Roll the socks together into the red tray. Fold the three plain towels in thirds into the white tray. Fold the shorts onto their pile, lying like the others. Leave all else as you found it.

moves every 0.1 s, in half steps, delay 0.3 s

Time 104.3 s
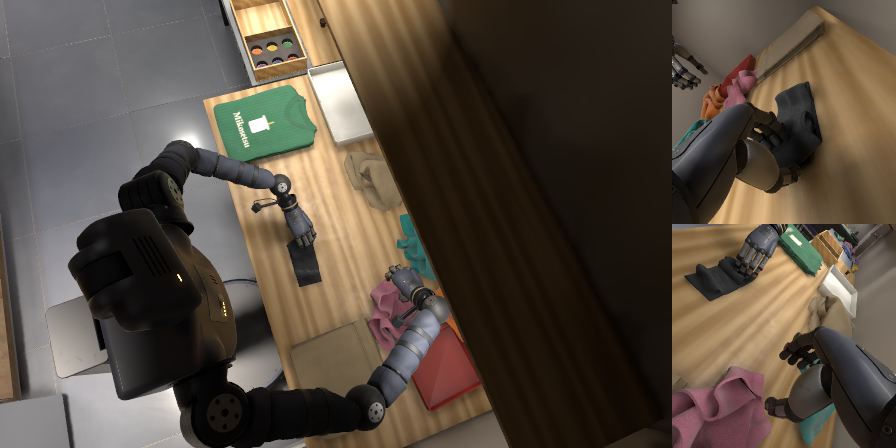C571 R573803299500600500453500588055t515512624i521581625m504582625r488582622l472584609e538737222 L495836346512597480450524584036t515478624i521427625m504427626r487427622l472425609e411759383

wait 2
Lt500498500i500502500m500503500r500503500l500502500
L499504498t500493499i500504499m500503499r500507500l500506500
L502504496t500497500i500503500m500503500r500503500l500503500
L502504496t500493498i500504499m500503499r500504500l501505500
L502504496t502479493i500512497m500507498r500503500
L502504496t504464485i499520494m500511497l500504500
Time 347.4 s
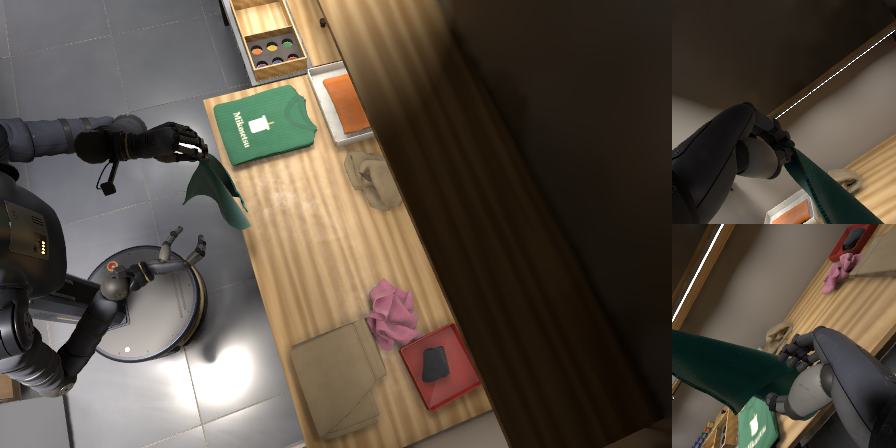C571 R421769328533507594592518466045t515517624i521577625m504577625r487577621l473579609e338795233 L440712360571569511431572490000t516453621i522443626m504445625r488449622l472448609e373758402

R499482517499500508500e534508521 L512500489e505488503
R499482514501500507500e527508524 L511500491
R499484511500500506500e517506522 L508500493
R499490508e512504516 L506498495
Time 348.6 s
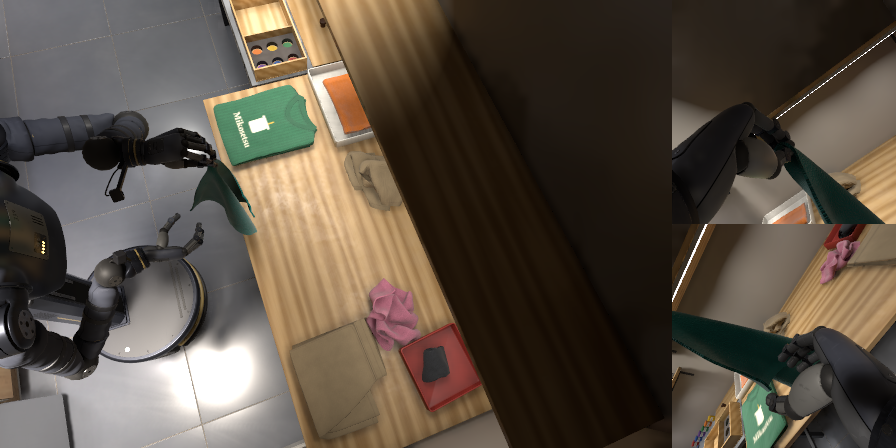C571 R421762335531511594590528467045t515517624i521577625m504578625r487577621l473579609e349798243 L445712356571569511432572490000t516453621i522443626m504445625r488449622l472448609e375754402

hold
hold
hold
hold
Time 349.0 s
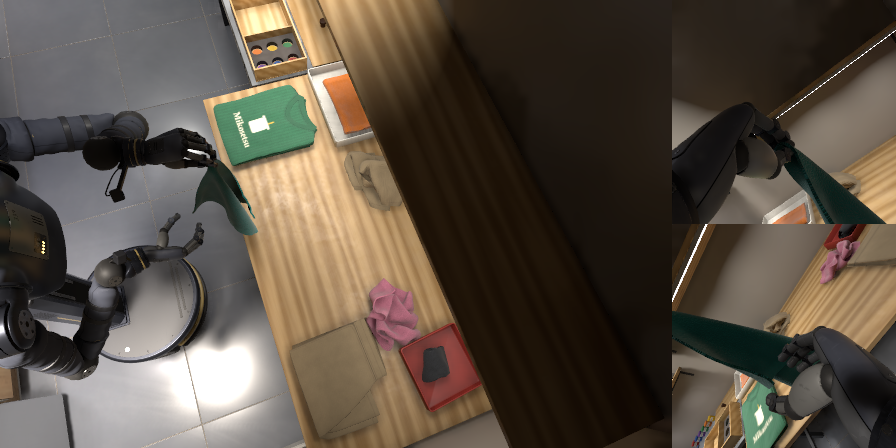C571 R421762335531511594590528467045t515517624i521577625m504578625r487577621l473579609e349798243 L445712356571569511432572490000t516453621i522443626m504445625r488449622l472448609e375754402

hold
hold
hold
hold
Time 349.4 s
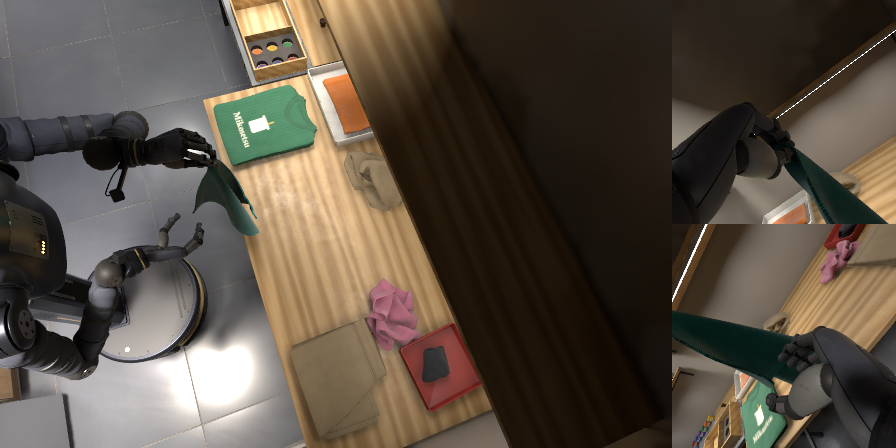C571 R421762335531511594590528467045t515517624i521577625m504578625r487577621l473579609e348798243 L445712356571569511432572490000t516453621i522443626m504445625r488449622l472448609e375754402

hold
hold
hold
hold
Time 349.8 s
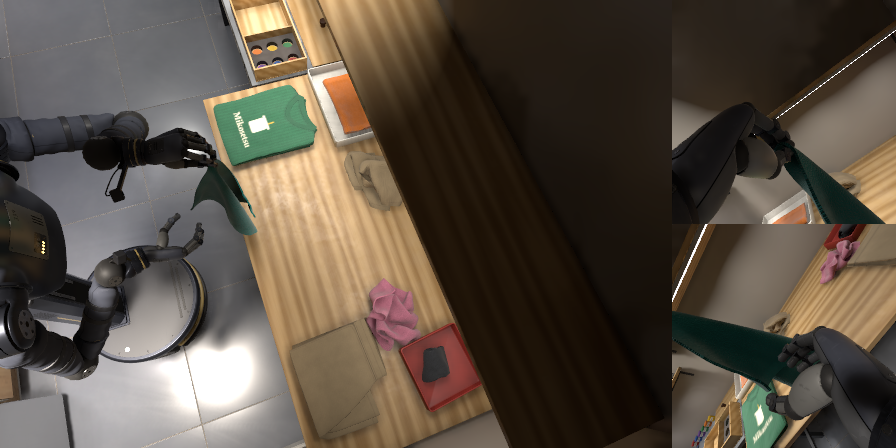C571 R421762335531511594590528467045t515517624i521577625m504578625r487577621l473579609e348798243 L445712356571569511432572490000t516453621i522443626m504445625r488449622l472448609e375754402

hold
hold
hold
hold
hold
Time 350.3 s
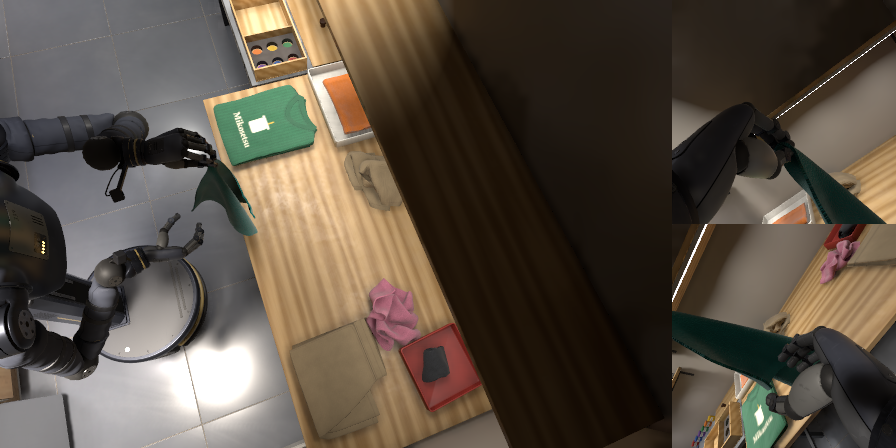C571 R421762335531511594590528467045t515517624i521577625m504578625r487577621l473579609e348798243 L445712356571569511432572490000t516453621i522443626m504445625r488449622l472448609e375754402

hold
hold
hold
hold
hold
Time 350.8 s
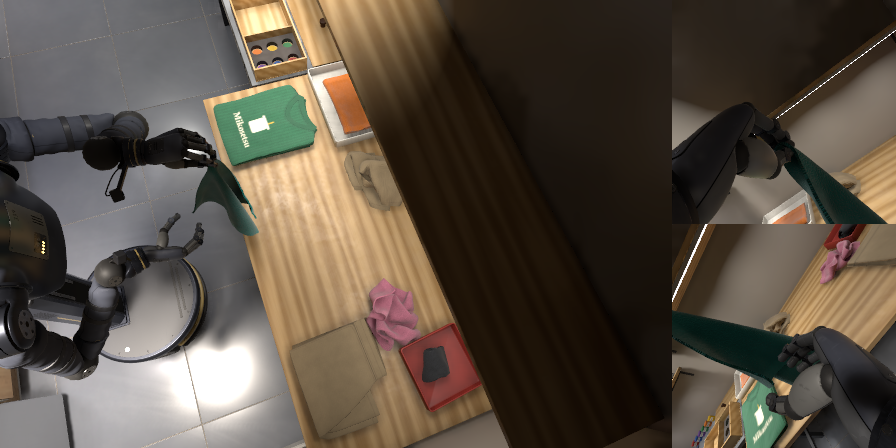C571 R421762335531511594590528467045t515517624i521577625m504578625r487577621l473579609e348798243 L445712356571569511432572490000t516453621i522443626m504445625r488449622l472448609e375754402

hold
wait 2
R501500504m500499500e509500498
R504498510t500501500r500499500l500499500e518500500
R506498519t500506500i499497500e525500507
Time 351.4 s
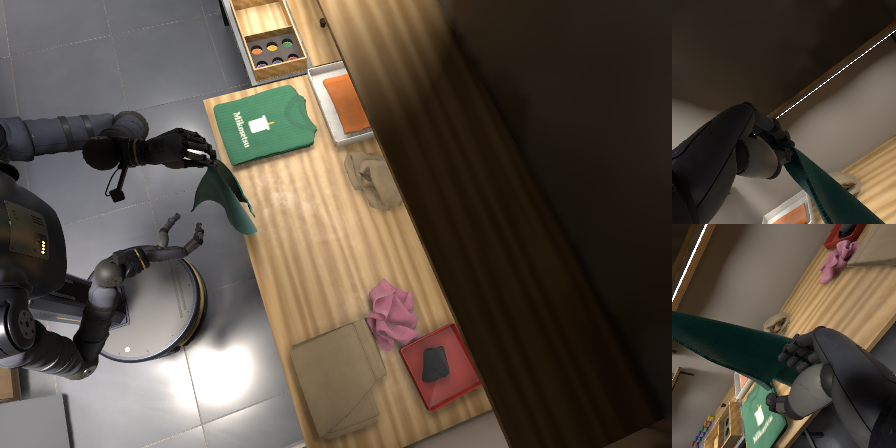C571 R421762335531511594590528467045t515517624i521577625m504578625r487577621l473579609e348798243 L445712356571569511432572490000t516453621i522443626m504445625r488449622l472448609e375754402

R508498525t500502500i500498500m500498500r500498500l500498500e530502513
R509496529t500509499i500495500m500497500e539502514
R509498532t500499500i500498500r500498500e544500514
R509496532t500505500i500497500l499499500e537500521
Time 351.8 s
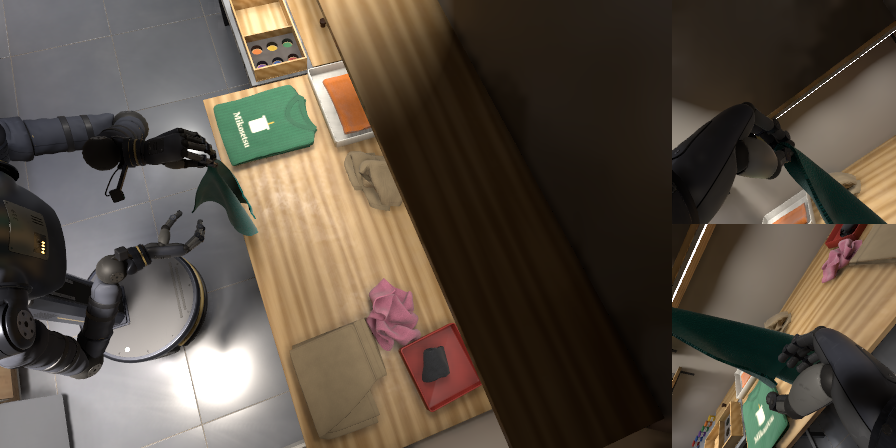C571 R422762337532511594590528467041t515520624i521576625m504577625r487577621l473579609e352798244 L445712356571569511432572490000t516453621i522443626m504445625r488449622l472448609e375754402

R511498530t500498500i499500500r500498500l499498500e534498521
R508496530i500501500m500499500l500498500e534496518
R508498527i500501500e533496514
R507498520i501500500m500499500e528496510
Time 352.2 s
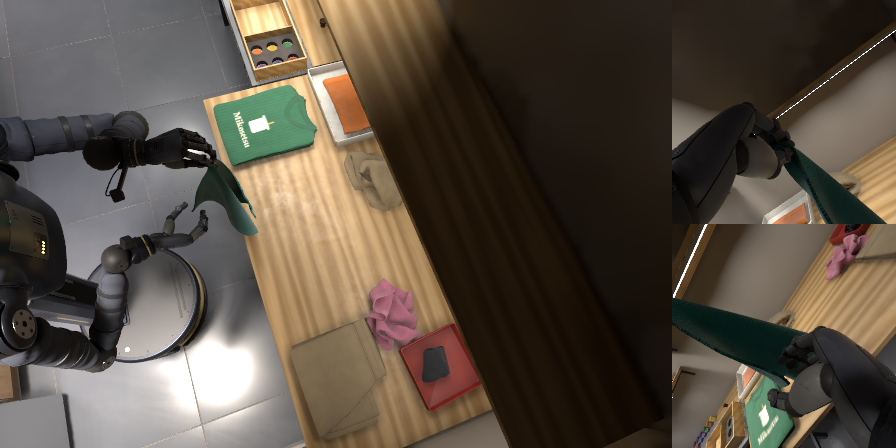C571 R424761344532511594590528467034t515523624i521572625m504574625r487575621l472577609e360798248 L445712356571569511432572490000t516453621i522443626m504445625r488449622l472448609e375754402

R503498513i500499500e522496504
Re513498499
R501500502
R500500500
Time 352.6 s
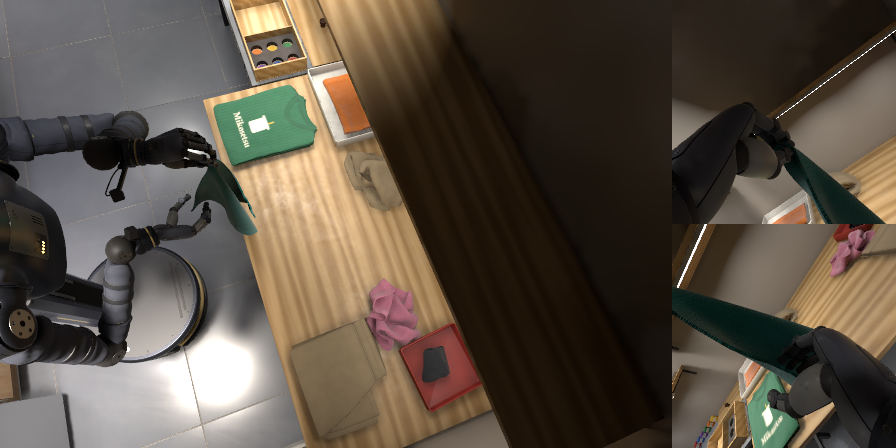C571 R425761350531511594590528467036t515521624i521573625m504573625r487573621l473575609e367797252 L445712356571569511432572490000t516453621i522443626m504445625r488449622l472448609e375754402

hold
hold
hold
Rr500497500l500497500
Rt501512498i500494499m500497499
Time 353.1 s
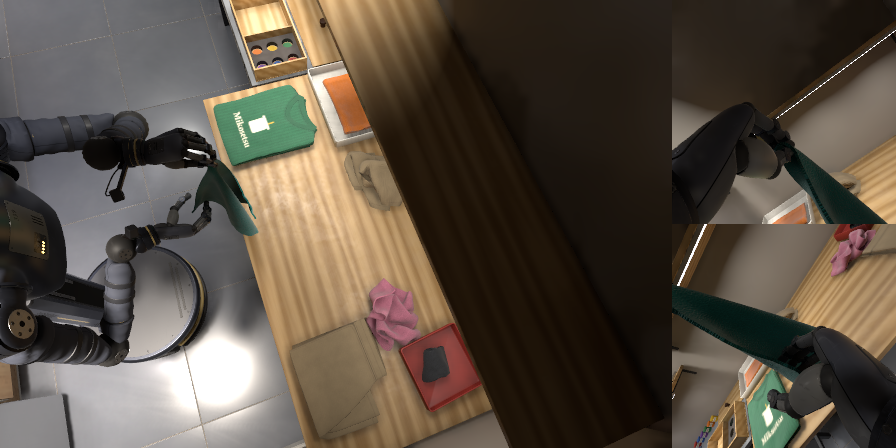C571 R425761350532511594590528467036t515521624i521572625m504573625r487573621l473575609e369797252 L445712356571569511432572490000t516453621i522443626m504445625r488449622l472448609e375754402

Rt500502500i500498500m500497500
Rt501513497i500493498m500496499
Rt499496501i500501500m500500501
Rt500501500i500499500m500499500r500497500l500497500
Rt501513497i500493499m500496499
Rt500499501i500499501m500497500
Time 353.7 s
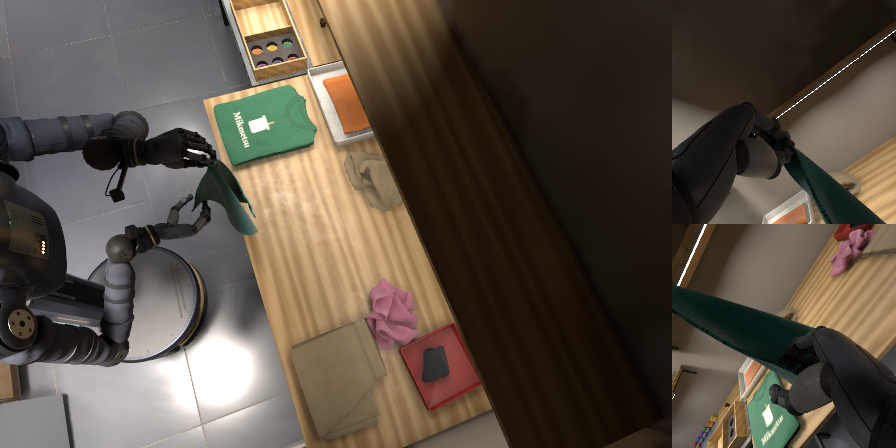C571 R425761350531511594590528467022t516531623i521567624m504569625r487570621l473573609e369797252 L445712356571569511432572490000t516453621i522443626m504445625r488449622l472448609e375754402

Rt501509498i500496499m500496499
Rt499491502i500504501m500501501
Rt499495502i500502501r500496500l500496500
Rt500502500i500498500m500499500r500494500l500494500
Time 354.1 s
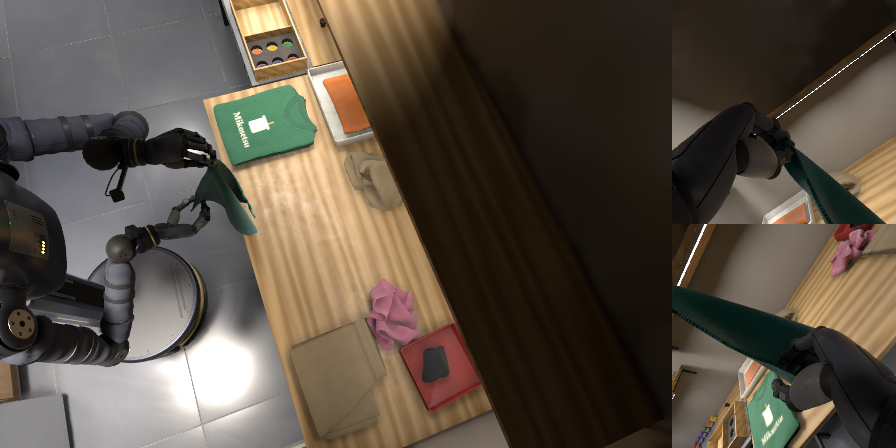C571 R425761350531511594590528467014t516536622i521563624m504567624r487568621l473570609e369797252 L445712356571569511432572490000t516453621i522443626m504445625r488449622l472448609e375754402

R501500502t500499500i500501500m501500500r500498500l500498500
Ri500499500m500498500r500499500l500499500
Rt499499501i500498501m500496501l500499500
Rt500506499i500497500m500499500r500498500l500497500
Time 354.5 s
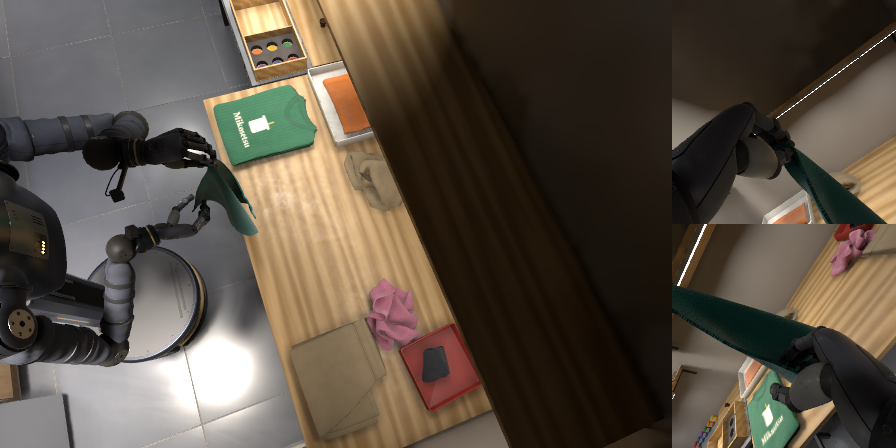C571 R425761350531511594590528467018t516532624i521564625m504566625r487563621l473565610e369797252 L445712356571569511432572490000t516453621i522443626m504445625r488449622l472448609e375754402

Rt500499501i500499500m500499500r500500501l500499500
Rt501506498i500495499m500497499r500495500l500495500
Rt500498501i500499500m500499500r500497500l500497500
Rt500503499i500498499r500496500l500497500
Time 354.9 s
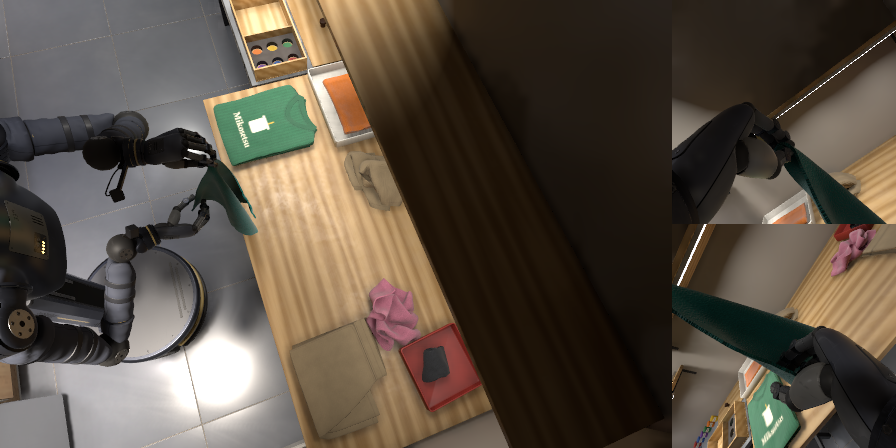C571 R426761350531511594590528467014t515534624i521563625m504564625r487563621l473564610e369797252 L445712356571569511432572490000t516453621i522443626m504445625r488449622l472448609e375754402

Rt501517494i500492497m500496498
Rt500499500i500500501m500499500r501500500l500501500
Rt501510497i500495499m500497499r500499500l500499500
Rt503523489i499487495m500493498r500498500
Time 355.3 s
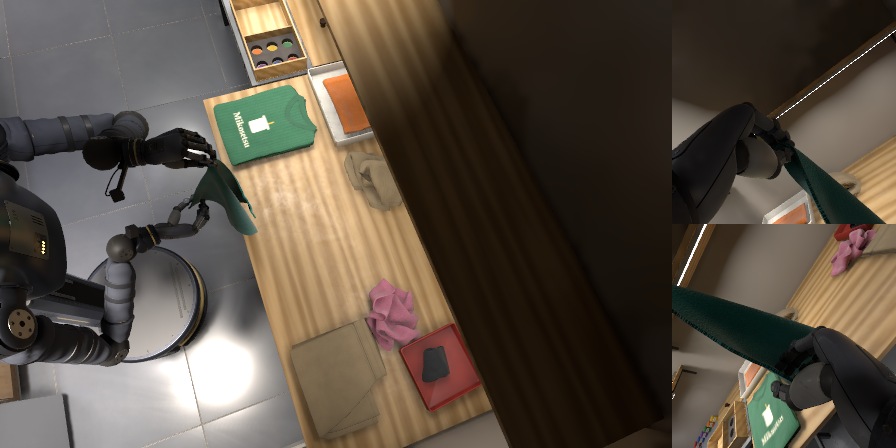C571 R426761350531511594590528467011t515535623i521560624m504563625r487559622l473560610e369797252 L445712356571569511432572490000t516453621i522443626m504445625r488449622l472448609e375754402

Rt505533481i499481491m500490496l499497500
R498500501m500491496r500498500
Rt505531482i498481491m501491496r500498500l500498500
Rr500498500l500498500e510496494
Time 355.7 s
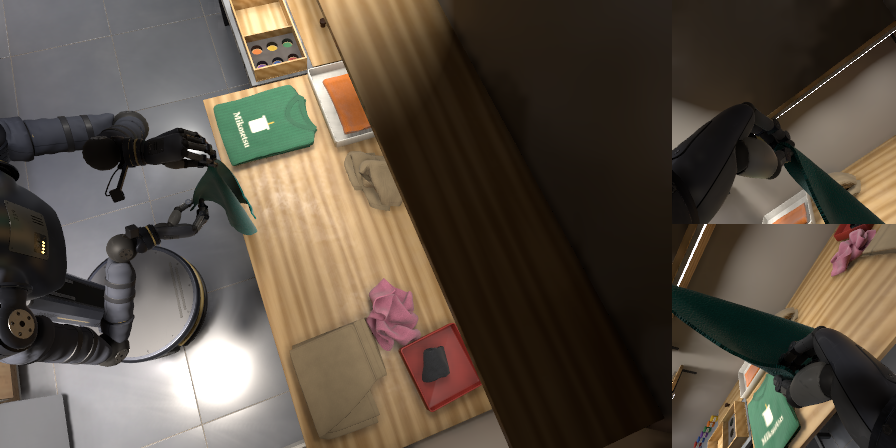C571 R426761350531511594590528467000t516542621i521557624m504558624r487557622l473559610e369797252 L445712356571569511432572490000t516453621i522443626m504445625r488449622l472448609e375754402

Ri499480491m501490496r500498500
Rt507530482
Rt507531482i504479491l500499500
Rr500499500
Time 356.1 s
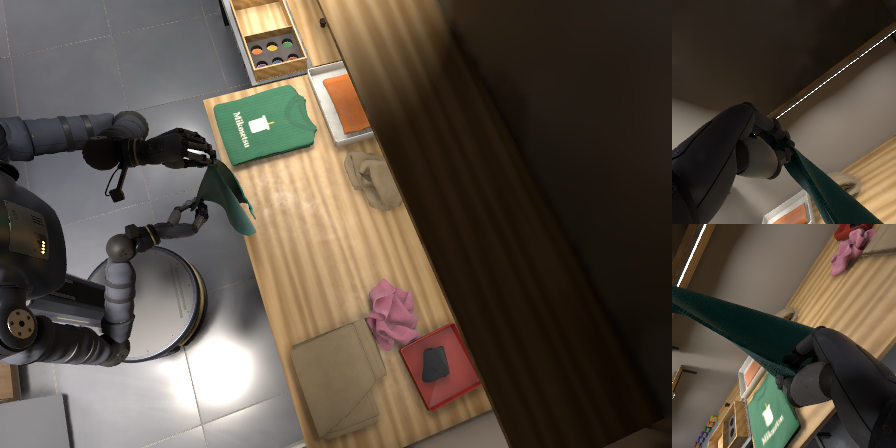C571 R425761350532511594590528467000t514544621i516557624m504558624r487555622l472557610e369797252 L445712356571569511432572490000t516453621i522443626m504445625r488449622l472448609e375754402

hold
hold
R502498496497498497500 L497498500
R505496490493496492500 L494500502
